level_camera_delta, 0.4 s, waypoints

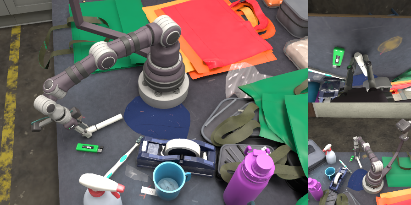R -208 756 462, 33 93 18, -49 0 87, 19. Camera 777, 0 80 60, 100 0 0

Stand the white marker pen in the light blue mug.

R566388458473487543481
